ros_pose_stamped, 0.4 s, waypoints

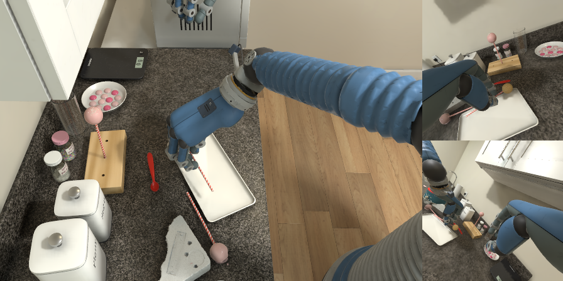R 817 -509 272, 35 36 -86, 61 61 50, 26, tips 26 49 198, 37 101 200, 7 101 199, -22 101 194. L 821 -175 79, 10 -8 -99, -89 -45 -6, 1, tips 26 -62 198, 37 -90 200, 7 -88 199, -22 -84 194. Camera 756 445 862, 1 -64 -77, -100 -1 0
right_pose: {position: {x: 0.8171, y: -0.5092, z: 0.2721}, orientation: {x: 0.367, y: 0.893, z: 0.242, w: 0.097}}
right_gripper: {position: 0.0257}
right_thumb: {thumb_x: 0.0262, thumb_y: 0.0492, thumb_z: 0.1978}
right_index: {index_x: 0.0374, index_y: 0.1006, index_z: 0.1996}
right_middle: {middle_x: 0.0074, middle_y: 0.1009, middle_z: 0.1994}
right_ring: {ring_x: -0.0222, ring_y: 0.1014, ring_z: 0.1938}
left_pose: {position: {x: 0.8211, y: -0.1745, z: 0.0794}, orientation: {x: 0.848, y: -0.526, z: 0.064, w: 0.005}}
left_gripper: {position: 0.0010}
left_thumb: {thumb_x: 0.0264, thumb_y: -0.0619, thumb_z: 0.1982}
left_index: {index_x: 0.0371, index_y: -0.0896, index_z: 0.1999}
left_middle: {middle_x: 0.0067, middle_y: -0.0879, middle_z: 0.1993}
left_ring: {ring_x: -0.0218, ring_y: -0.0842, ring_z: 0.1938}

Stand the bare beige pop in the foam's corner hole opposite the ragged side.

right_pose: {position: {x: 0.8167, y: -0.5093, z: 0.2723}, orientation: {x: 0.367, y: 0.893, z: 0.241, w: 0.097}}
right_gripper: {position: 0.0256}
right_thumb: {thumb_x: 0.0262, thumb_y: 0.0490, thumb_z: 0.1978}
right_index: {index_x: 0.0373, index_y: 0.0998, index_z: 0.1996}
right_ring: {ring_x: -0.0222, ring_y: 0.1009, ring_z: 0.1938}
left_pose: {position: {x: 0.8147, y: -0.1342, z: 0.1777}, orientation: {x: 0.875, y: -0.407, z: 0.264, w: -0.003}}
left_gripper: {position: 0.0001}
left_thumb: {thumb_x: 0.0267, thumb_y: -0.0673, thumb_z: 0.1965}
left_index: {index_x: 0.0369, index_y: -0.0863, index_z: 0.1989}
left_middle: {middle_x: 0.0069, middle_y: -0.0869, middle_z: 0.1989}
left_ring: {ring_x: -0.0218, ring_y: -0.0848, ring_z: 0.1938}
